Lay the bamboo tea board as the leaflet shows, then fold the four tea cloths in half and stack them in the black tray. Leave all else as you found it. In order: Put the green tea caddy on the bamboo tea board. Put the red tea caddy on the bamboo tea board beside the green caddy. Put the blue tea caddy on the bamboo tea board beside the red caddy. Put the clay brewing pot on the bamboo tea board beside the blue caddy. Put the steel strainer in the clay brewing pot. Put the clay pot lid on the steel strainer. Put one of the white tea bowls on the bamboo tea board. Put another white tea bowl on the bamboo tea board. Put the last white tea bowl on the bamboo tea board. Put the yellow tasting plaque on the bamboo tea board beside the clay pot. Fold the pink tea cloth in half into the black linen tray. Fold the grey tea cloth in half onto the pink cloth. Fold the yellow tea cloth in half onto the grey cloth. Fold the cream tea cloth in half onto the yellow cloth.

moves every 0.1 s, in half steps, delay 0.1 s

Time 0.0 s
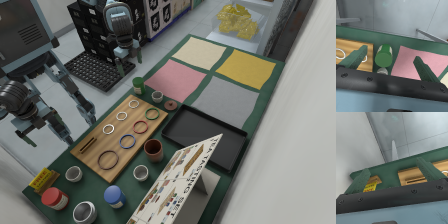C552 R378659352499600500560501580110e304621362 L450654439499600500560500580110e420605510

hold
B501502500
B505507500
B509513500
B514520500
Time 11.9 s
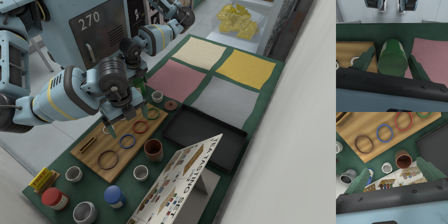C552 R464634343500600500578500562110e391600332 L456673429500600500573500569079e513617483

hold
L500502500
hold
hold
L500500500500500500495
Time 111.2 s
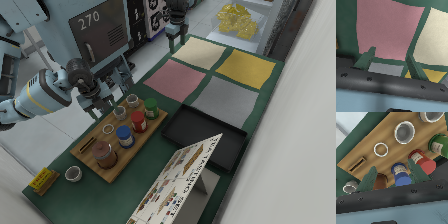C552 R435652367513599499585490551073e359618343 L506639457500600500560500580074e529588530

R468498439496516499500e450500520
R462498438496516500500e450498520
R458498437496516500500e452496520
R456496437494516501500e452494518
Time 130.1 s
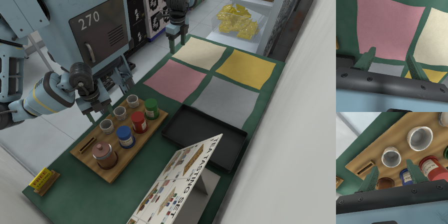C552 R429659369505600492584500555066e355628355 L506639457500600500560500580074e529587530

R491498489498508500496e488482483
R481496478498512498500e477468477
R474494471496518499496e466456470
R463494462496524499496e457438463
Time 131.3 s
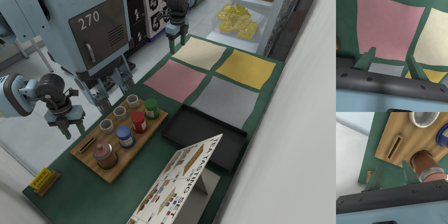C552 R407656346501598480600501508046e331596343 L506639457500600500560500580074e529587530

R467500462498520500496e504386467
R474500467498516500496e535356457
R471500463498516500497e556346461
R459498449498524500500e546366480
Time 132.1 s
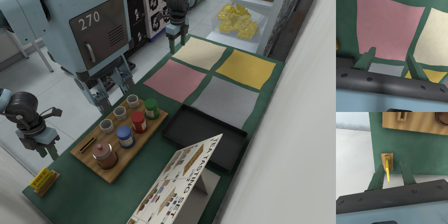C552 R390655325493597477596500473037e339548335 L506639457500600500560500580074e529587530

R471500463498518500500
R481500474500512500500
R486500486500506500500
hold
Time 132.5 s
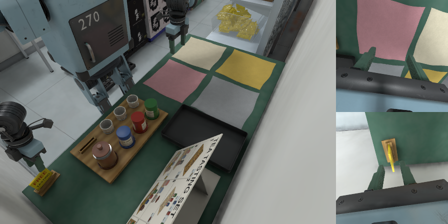C552 R383655317490597477592500460037e339544336 L506639457500600500560500580074e529587530

hold
hold
hold
R500502500
R498502498 B500501500
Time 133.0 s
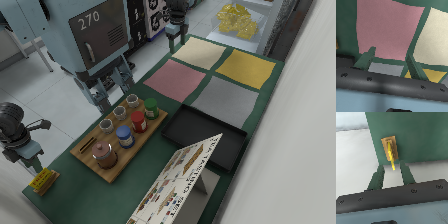C552 R382655316490597477591500459037e339543336 L506639457500600500560500580074e529587530

R495500495 B500503500
R493498491 B500506500
R492498487 B500509500
R490500483 B500511500
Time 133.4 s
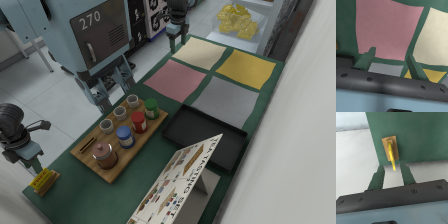C552 R382655316490597477591500459037e340543337 L507639458500600500560500580074e530587531

R485500480 B500513500
R483500478 B500514500
R483500476 B500515500
R483500478 B500515500
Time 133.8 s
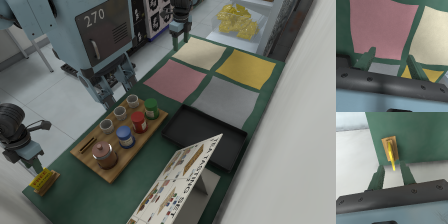C552 R382655316490597477591500459037e343541342 L510639463500600500560500580074e533587536

R483500478 B500515500
R483500478 B500514500
R483500480e510492499 B500513500
R486500482 B500512500
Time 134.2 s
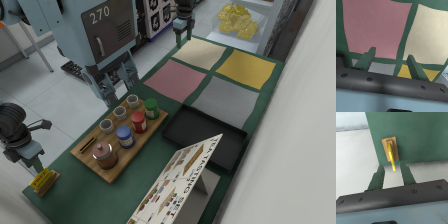C552 R382655316490597477591500459037e347540347 L514639468500600500560500580074e537587541

R490500483 B500510500
R492500487 B500507500
R493502493 B500504500
R496502497
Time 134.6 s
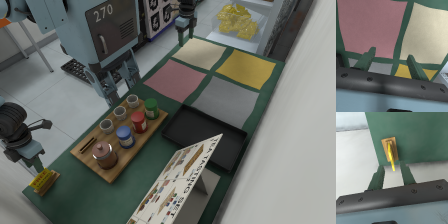C552 R383655317490597477591500459037e351539351 L517639471500600500560500580074e539587544

hold
hold
hold
hold
R500504498500500500497
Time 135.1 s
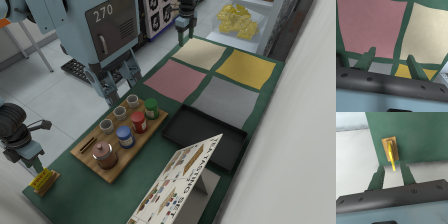C552 R382655316490597477591500459037e351539351 L516639471500600500560500580074e539587545

R497508494500502500496
R495514489
R492520487500502500500
R492528487500502500500
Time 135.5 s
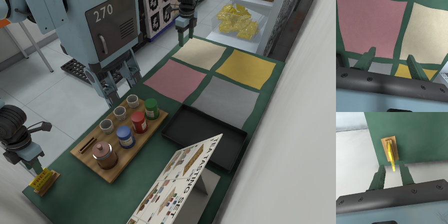C552 R382657315489597477591500458033e350540351 L517639471500600500560500580074e539587545

R494532487498502500497
R495536491
R497534494500502500500
R500530496
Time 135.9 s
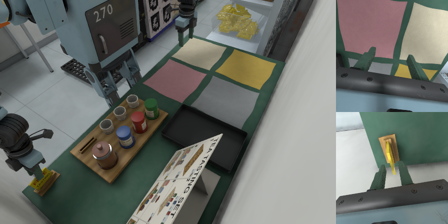C552 R380664313489597477590500457030e348548349 L516639471500600500560500580074e539587545

R500524500
R498516500
R500510500
R502506500
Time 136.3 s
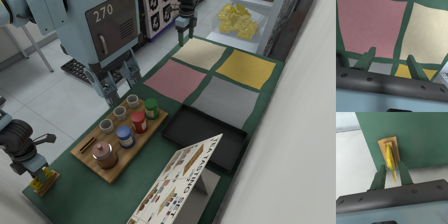C552 R380669312489597477590500457030e346555349 L516639471500600500560500580074e539587545

hold
hold
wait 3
R500498500
hold
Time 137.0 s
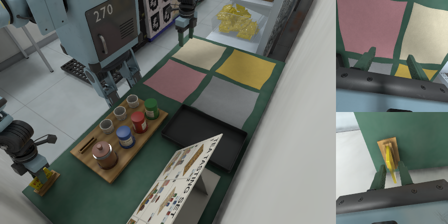C552 R380670312489597477590500457030e346556349 L517639471500600500560500580074e539587545

hold
hold
R500500500500500500495
hold
R500500500500500500495
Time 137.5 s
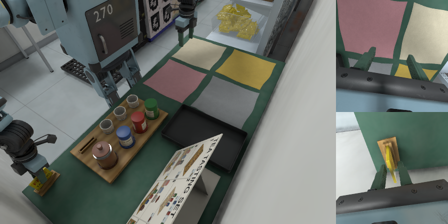C552 R380670312489597477590500457024e346555349 L517639471500600500560500580074e539587545

R500500500500500500495
R500500500500500500495
R500500500500500500495
R500500500500500500495
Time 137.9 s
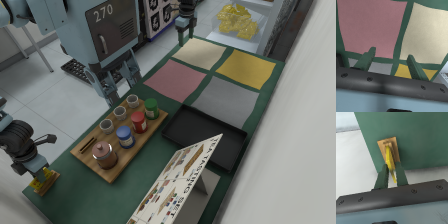C552 R380669312489597477590500457014e346555349 L517639471500600500560500580074e539587545

R500500500500500500495
hold
R500500500500500500497
hold
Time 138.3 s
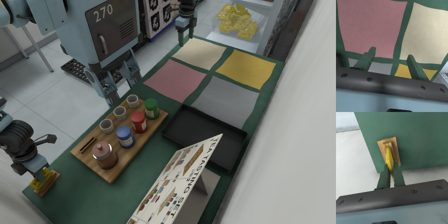C552 R380669312489597477590500457006e346555349 L517639471500600500560500580074e539587545

R500500500500500500497
hold
hold
R500498500500500500505
R500494500
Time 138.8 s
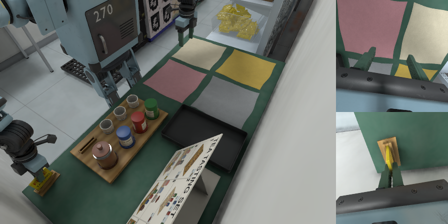C552 R380669312489597477590500457005e346555349 L517639471500600500560500580074e539587545

R500490500
R500486500
R500480500
R500476500
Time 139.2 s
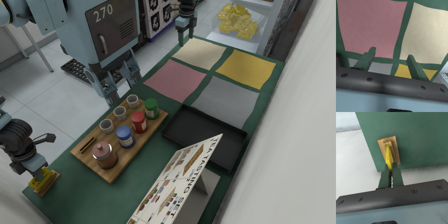C552 R380668312489597477590500457005e347553349 L517639471500600500560500580074e539587545

R500472500
R500468500
R500470500
R500474500
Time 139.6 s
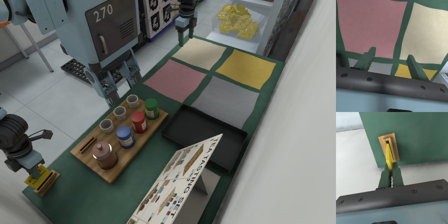C552 R380662312489597477590500457005e349546350 L517639471500600500560500580074e539587545

R500480500e510476503
R500486500e510484501
hold
hold
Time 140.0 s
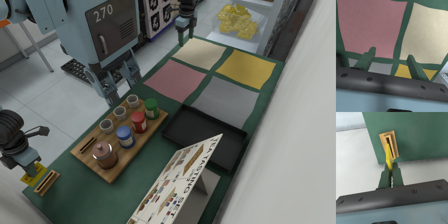C552 R380657312489597477590500457005e350541350 L516639471500600500560500580074e539588545

hold
hold
R505498505
R512498513
R519500524500502500500
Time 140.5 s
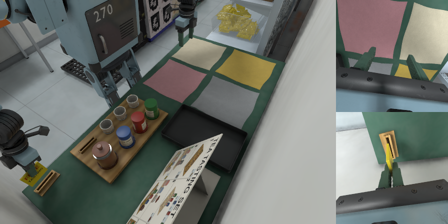C552 R381657313489597477590500456005e350541350 L516639471500600500560500580074e539587545

R527500535500504500500
R536500544500506500500
R543500553500506500500
R546500559500506500500e495526495
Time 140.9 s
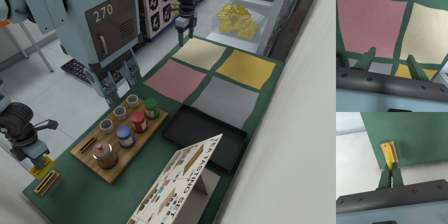C552 R386657319488597477589500454005e350543350 L516639471500600500560500580074e539587545

R548498559500506500500e495532493
R550500560500506500500e495546489
R548500559500506500500
R536502550
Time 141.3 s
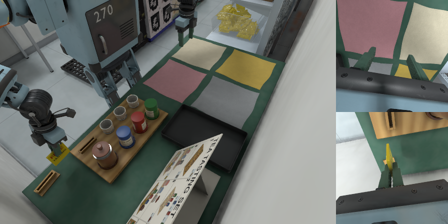C552 R397657332487596477587500450005e349550349 L517639471500600500560500580074e539588545

R531500538500504500500
R526500531500504500500e464608519
R524504531500504500500e458642533
R529506537500504500500e474646537
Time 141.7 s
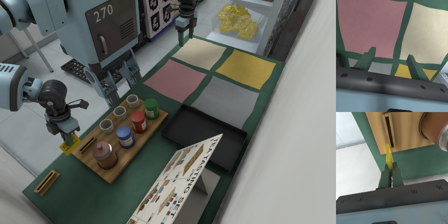C552 R404657341486597478585500447005e343568350 L517639471500600500560500580074e539588545

R527512535500504500500e500614528
R525508525
R512512517
R507510507
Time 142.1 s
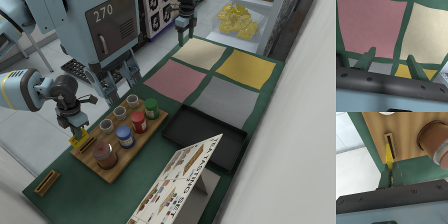C552 R409659348486597478584500445005e341592356 L516639471500600500560500580074e539588545

hold
hold
hold
R500502500500502500500
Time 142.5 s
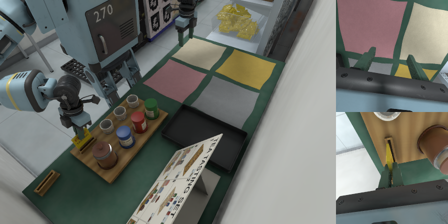C552 R410660349486597478584500445005e342595357 L516639471500600500560500580074e539588545

R502504500
R506506501500502500500
R506506501500502500500
R504508500
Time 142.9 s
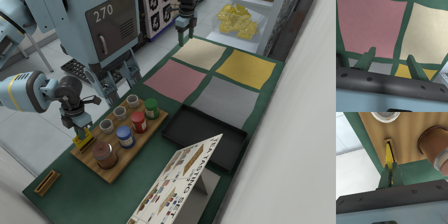C552 R411661349486597478583500444005e342597357 L516639471500600500560500580074e539588545

hold
hold
hold
R500502500
R500504500
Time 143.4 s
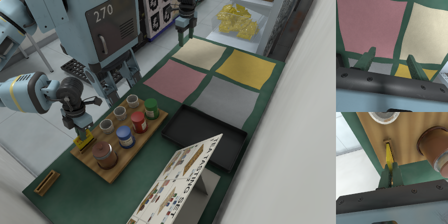C552 R411662349486597478583500444005e343598357 L517639471500600500560500580074e539588545

R500504500
R500504500
R500506500
R500506500
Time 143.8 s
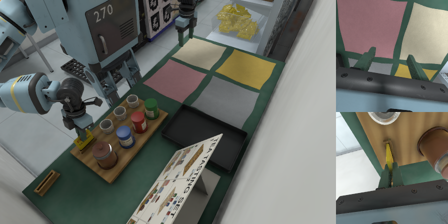C552 R411663349485597478583500444005e343599358 L517639471500600500560500580074e539588545

R500506500
R500500500
hold
hold
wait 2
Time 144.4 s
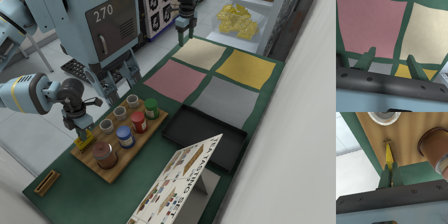C552 R411663349485597478583500444005e343599358 L517639471500600500560500580074e539588545

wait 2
R500498498
hold
R500498498
hold
R500502500
R500506500
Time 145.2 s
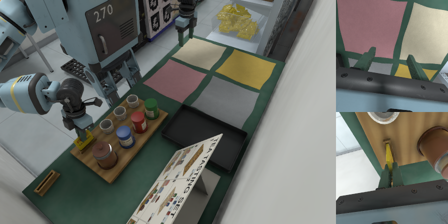C552 R411663349485597478583500444005e343599358 L517639471500600500560500580074e539588545

R500506500
R500506500
R500506500
R500506500
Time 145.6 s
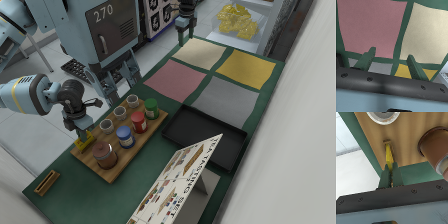C552 R411664349485597478583500444005e343599358 L517639471500600500560500580074e539588545

R500504500
R500504502
R500506502
R500506500
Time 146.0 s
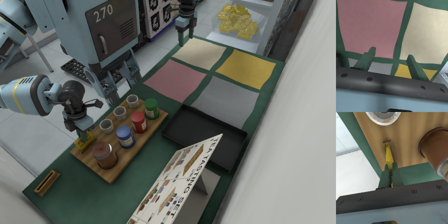C552 R411665349485597478583500444005e343600358 L517639471500600500560500580074e539588545

R500504500
R500504500
R500506500
R500506500
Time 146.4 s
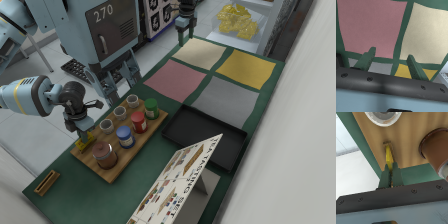C552 R411667349486597478583500444005e343601359 L517639471500600500560500580074e539588545

R500504500
R500500500
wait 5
R500500498500500500520
hold
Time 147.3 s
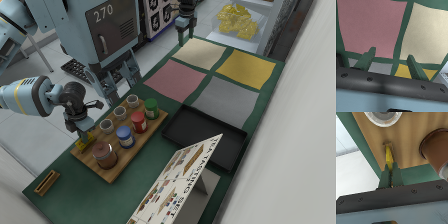C552 R411667349486597478583500444005e343601359 L517639471500600500560500580074e539588545

hold
hold
hold
hold
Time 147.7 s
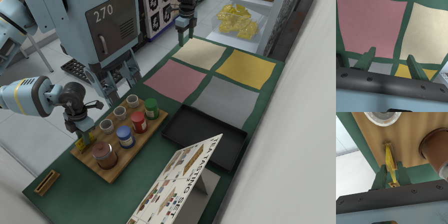C552 R411667349486597478583500444025e343601359 L517639471500600500560500580074e539588545

R500496502
R500488502
R500478502
R502466502
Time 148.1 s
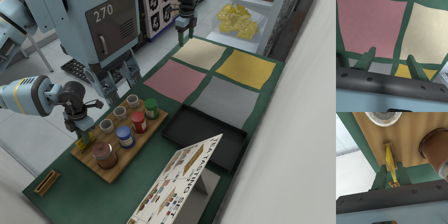C552 R411666349486597478583500444025e343600358 L517639471500600500560500580074e539588545

R505456505500496500500
R509452509502490500500
R516460516502484502503
R523470521502478502500
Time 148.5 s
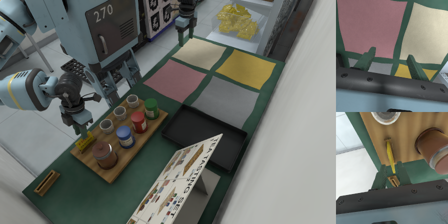C552 R412657350486597478585500447025e343596356 L517639471500600500560500580074e539588545

R528482529504474500500
R532490532504470500503
R534494534504466501505
R534496534504466501500
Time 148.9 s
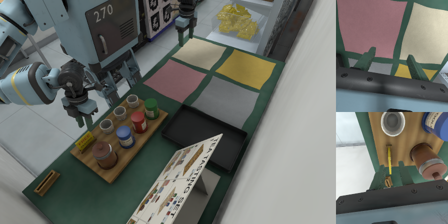C552 R418652356490597478593501464031e347601356 L517639471500600500560500580074e539588545

R534498534504466500503
R532498534506466499500
R532496534506466501503e532516494
R532496534504466501500e535510490
